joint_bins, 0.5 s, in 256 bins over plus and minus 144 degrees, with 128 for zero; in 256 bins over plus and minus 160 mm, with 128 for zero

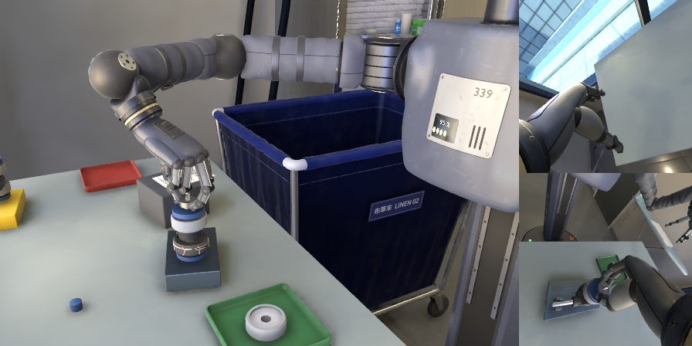R joints 92 42 -89 76 128 -92 -90, 525 -193 144, 1 1 -100, -58 81 0, 19, tips 17 30 124, 24 64 125, 6 64 125, -10 43 56, -22 42 51. L joints 41 64 -5 122 67 -103 31, 466 362 229, 0 0 -100, -100 0 0, 96, tips 15 12 123, 21 -106 124, 4 -106 125, -13 -107 122, -28 -104 102. Torso joints 633. Base. Camera 764 430 465, -48 -79 -39, -85 52 -1

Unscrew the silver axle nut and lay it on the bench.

128 127 128 127 128 126 126 11 127 125 130 128 129 129 128 129 129 128 128 128 128 128 128 128 128 128 128 128 128 128 255 128 128 128 128 128 128 128 128 128 128 128 128 128 128 128 127 128 128 128
